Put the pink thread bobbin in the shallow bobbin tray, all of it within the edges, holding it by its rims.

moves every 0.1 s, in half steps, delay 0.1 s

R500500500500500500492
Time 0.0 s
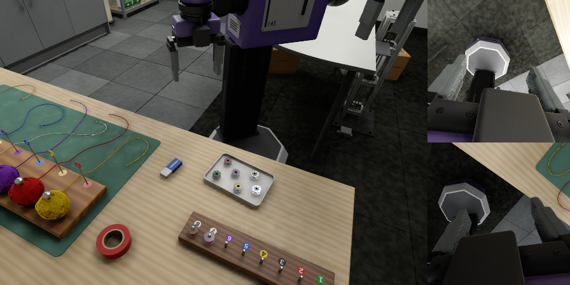C543 R492577391500600500406500465094e509487465 L593550393500600500406500465094e616509473

R501502491497500499500e506502492
R503504476495498497493e515506481
R506510448491496497500e509512463
R512518412485494492493e492520444
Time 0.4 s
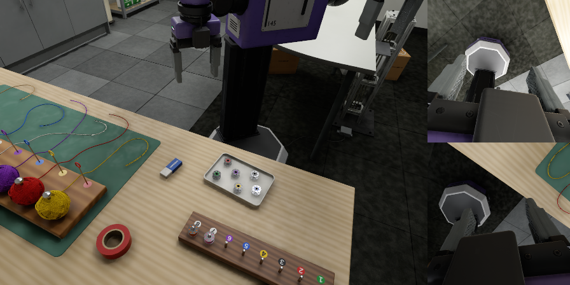C543 R492578387501600497407500464079e510488462 L593550394500600500406500465094e616509473

R514524388480494490500
R515526377477492488492
R515526376477492488500
R517528377475492489493
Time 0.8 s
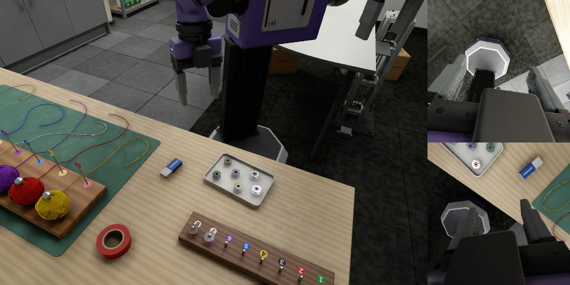C543 R496583363509598484409502459056e505494449 L593550393500600500406500465094e616509473

R515528377475494489500
R515530377475492489492
R515532377475492489500
R516534379475492489493
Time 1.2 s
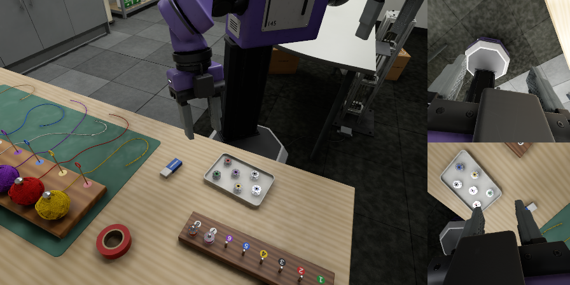C543 R498588344516595473411502455049e500504435 L593550393500600500406500465094e616509473

R516536379475494489500
R514540382475494489492
R515546384475492489500
R514554388475492489500
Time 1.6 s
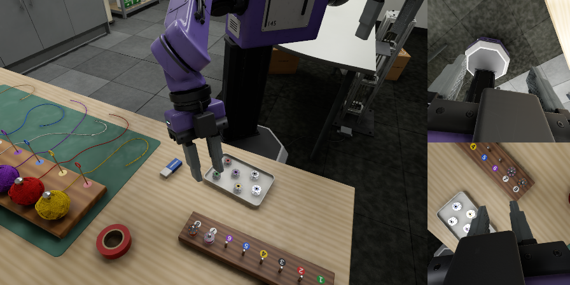C543 R502596320525589460414501450034e496520423 L593550393500600500406500465094e616509473

R511558404475494489500
R508558428480496490500
R504548455483496493500
R503534476488498495500
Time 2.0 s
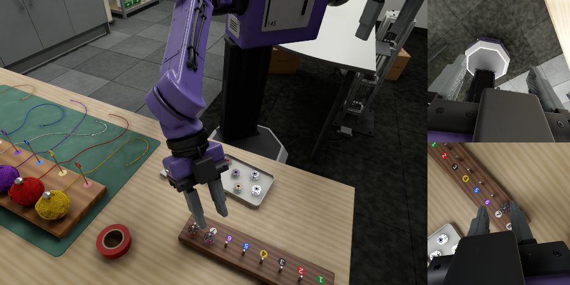C543 R503606308530583453415501447034e494538415 L593551393500600500406500465094e616509473

R501520489
hold
hold
hold
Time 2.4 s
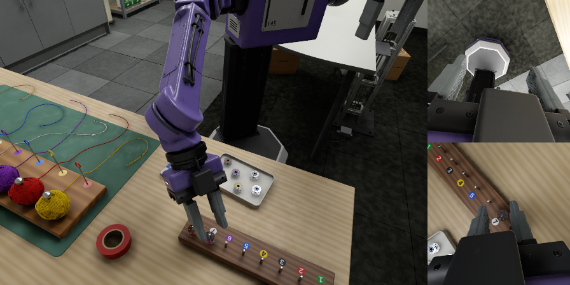C543 R503608307531581450415500447034e494541415 L593550393500600500406500465094e616509473

hold
R501502502
R500510500
R498520501
R498528501
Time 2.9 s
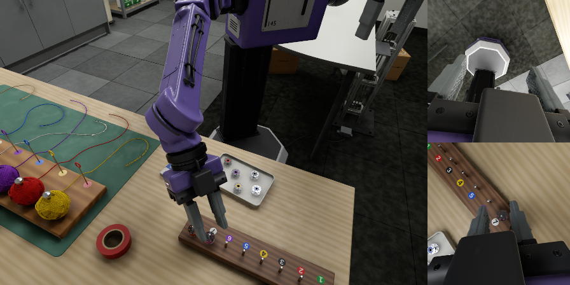C543 R503610307531581450415500447034e494542414 L593550393500600500406500465094e616509473

R498530501
R498528501
R500522500
R500516500
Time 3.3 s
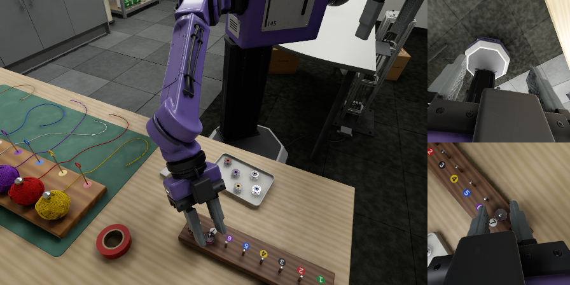C543 R503615307531581450415500447034e494545414 L593550393500600500406500465094e616509473

R500512500
R500506500
hold
hold
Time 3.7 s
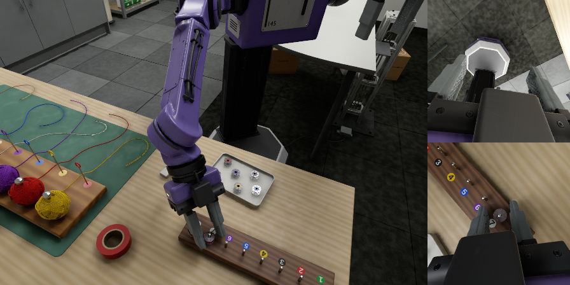C543 R503617307531581450415500447034e494546414 L593550393500600500406500465094e616509473

R500500500500498500481
hold
hold
hold
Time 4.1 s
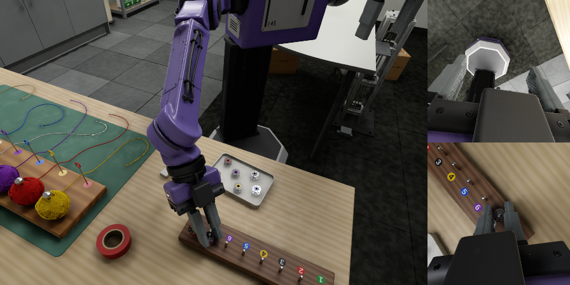C543 R503617307532581451416500446019e494546414 L593550393500600500406500465094e616509473

R500500500500500500495
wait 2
R500494500
R500488500
R500476500
R501468502
R501458502
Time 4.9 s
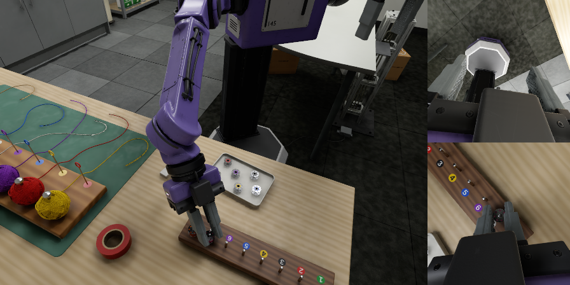C543 R503614307531581450416500446019e493544414 L593550393500600500406500465094e616509473

R504454505
R516456518500494500500e506448513
R533464538500488500500
R556474564500480500500
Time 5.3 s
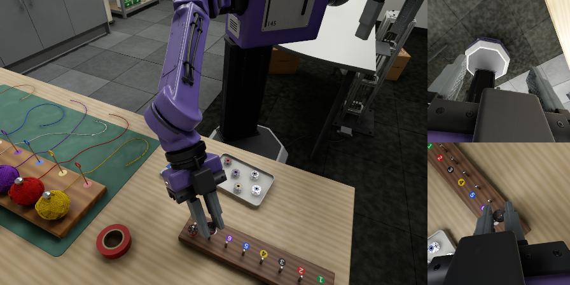C543 R504607309532581451417500445019e494535416 L593551393500600500406500465094e616509473

R574482587500472500500
R585494601502468499500
R589502606502466499500
R591514605502468499500
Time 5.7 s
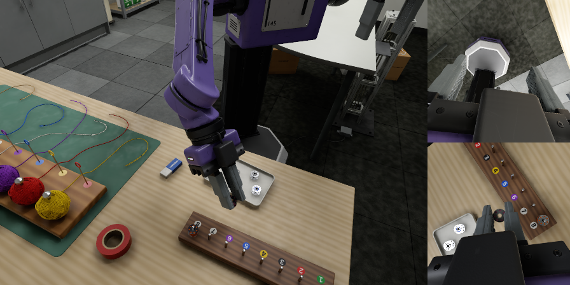C543 R517604324540581456427499432019e492520423 L593550394500600500406500465094e616509473

R588522602502468499500
R577532589502470499500
R561536571502474499500
R538538547500482500500
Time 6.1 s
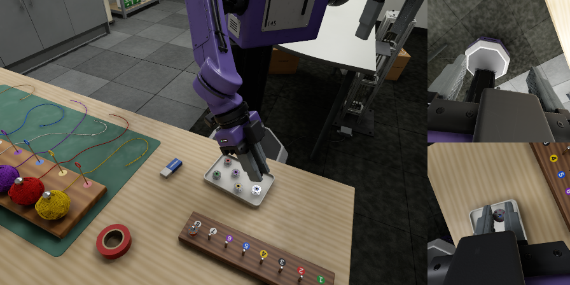C543 R532608341547581465441500419019e489515427 L593550394500600500406500465094e616509473

R521532525500488500500
R507520510
R503508503
hold
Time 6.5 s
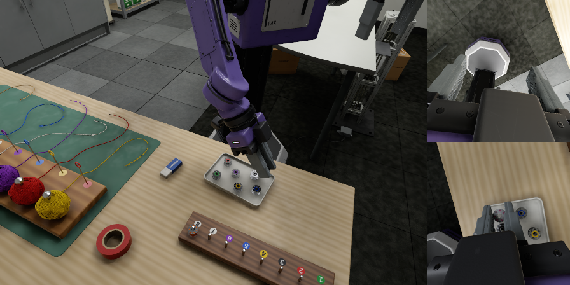C543 R536613346550581469447500415019e488517426 L593550393500600500406500465094e616509473

hold
R502508499
R501516497
R501522497
R499524498
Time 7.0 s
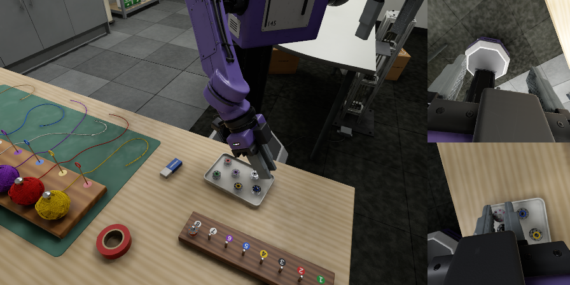C543 R536615345550581469447500415019e488518425 L593550393500600500406500465094e616509473

R500524500
R500522500
R502516499
R502510499
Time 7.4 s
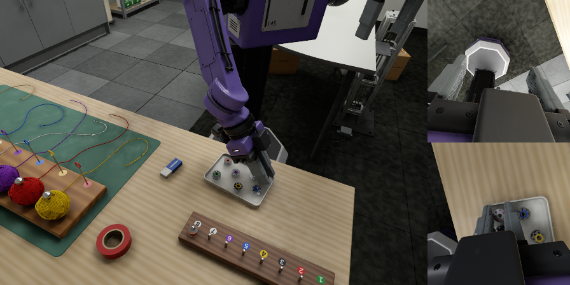C543 R536619345550581469447500415019e488521424 L593550393500600500406500465094e616509473

R500506500
hold
hold
hold
